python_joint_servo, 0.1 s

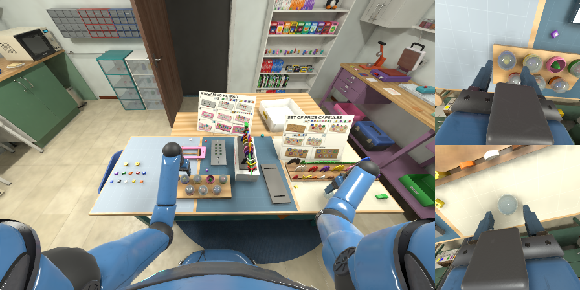R joints 50 33 66 0 -99 -45, 435 -632 877, 0 0 -100, -9 -100 0, 66. L joints -3 14 105 0 -113 0, 521 190 927, 10 -1 -100, -6 -100 0, 63. Torso joints 707. Base. Head 0 49. Camera 108 0 1630, 66 0 -75, 0 -100 0
right.servo_j([0.865, 0.578, 1.150, 0.001, -1.732, -0.779])
right.gripper.move(0.066)
left.servo_j([-0.057, 0.247, 1.830, 0.001, -1.979, -0.004])
left.gripper.move(0.063)
torso.move(0.707)
base.move(0.000, 0.000, 0.000)
head.move(-0.002, 0.849)

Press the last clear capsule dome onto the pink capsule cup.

right.servo_j([0.864, 0.577, 1.097, 0.001, -1.676, -0.778])
right.gripper.move(0.065)
head.move(-0.005, 0.849)
